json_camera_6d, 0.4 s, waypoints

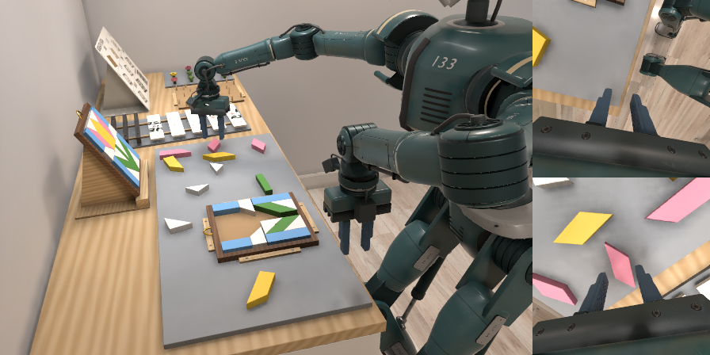R -164 -132 1520, 6 88 46, -96 -7 26, 44. L 166 126 917, 4 88 46, 97 -15 20, 30. Base. Camera 645, -6 -88 -47
{"right": {"position": [-0.164, -0.132, 1.520], "rotation": [-0.262, 0.462, -0.847, -0.963, -0.073, 0.258], "gripper": 0.044}, "left": {"position": [0.166, 0.126, 0.917], "rotation": [-0.243, -0.440, 0.864, 0.969, -0.152, 0.196], "gripper": 0.030}, "base": [0.000, 0.000, 0.000]}

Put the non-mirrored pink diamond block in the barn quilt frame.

{"right": {"position": [-0.164, -0.113, 1.530], "rotation": [-0.259, 0.465, -0.847, -0.964, -0.074, 0.254], "gripper": 0.044}, "left": {"position": [0.166, 0.126, 0.917], "rotation": [-0.243, -0.440, 0.864, 0.969, -0.152, 0.195], "gripper": 0.030}, "base": [0.000, 0.000, 0.000]}
